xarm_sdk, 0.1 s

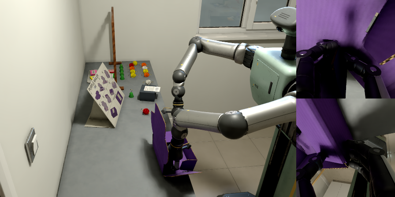R 479 -157 70, 2 37 -93, -28 -89 -36, 46, tips 0 -49 144, 23 8 147, 0 15 147, -23 12 143. L 561 72 20, 11 -3 -99, -36 93 -7, 0, tips 0 -1 141, 23 -24 145, 0 -16 146, -23 -20 146. Base. Camera 804 1051 981, -11 -86 -49, -99 12 1
right.set_servo_cartesian([479.0, -156.6, 69.6, -158.9, 5.0, -15.4])
right.set_gripper_position(311)
right.move_thumb(0.0, -48.9, 144.3)
right.move_index(23.0, 8.1, 146.6)
right.move_middle(0.0, 14.9, 146.9)
right.move_ring(-23.0, 12.2, 143.3)
left.set_servo_cartesian([560.8, 71.8, 19.8, -176.2, 5.0, -158.5])
left.set_gripper_position(0)
left.move_thumb(0.0, -0.9, 140.7)
left.move_index(23.0, -23.5, 145.1)
left.move_middle(0.0, -15.9, 146.0)
left.move_ring(-23.0, -19.6, 146.3)
base.move(0.0, 0.0, 0.0)

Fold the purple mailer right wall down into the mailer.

right.set_servo_cartesian([479.7, -157.2, 67.9, -159.2, 5.1, -15.5])
right.set_gripper_position(152)
right.move_thumb(0.0, -24.9, 141.3)
right.move_index(23.0, 8.4, 146.4)
right.move_middle(0.0, 14.1, 146.8)
right.move_ring(-23.0, 11.4, 142.9)
left.set_servo_cartesian([557.4, 76.7, 4.1, -178.0, 5.3, -159.1])
left.move_thumb(0.0, -9.3, 136.5)
left.move_index(23.0, -19.6, 146.7)
left.move_middle(0.0, 1.5, 139.7)
left.move_ring(-23.0, -19.1, 146.4)
base.move(0.0, -0.1, 0.0)
